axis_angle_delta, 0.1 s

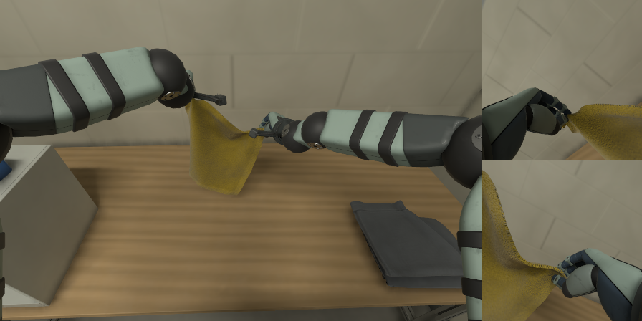R 690 -64 360, 40 37 -84, 92 -19 35, 0, tips 15 38 101, 19 50 105, 4 50 105, -11 44 102. L 688 134 475, 47 8 -88, -87 -15 -48, 0, tips 10 -42 101, 19 -46 105, 1 -47 106, -11 -40 103. Base. Head 0 43. Camera 139 0 766, 73 0 -69, 0 -100 0

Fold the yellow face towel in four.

right position: 0.9 -1.5 2.3; rotation: -0.93 -0.28 0.22 6.9; thumb: 0.2 2.7 -1.7; index: -0.2 -2.0 -0.9; middle: 0.0 -1.0 -0.6; ring: 0.0 0.0 0.0
left position: 0.7 0.3 -1.1; rotation: 0.00 0.02 -1.00 3.0; thumb: 0.7 -2.5 -1.7; index: -0.3 2.0 -1.1; middle: 0.3 1.3 -0.7
base: 0.0 0.0 0.0
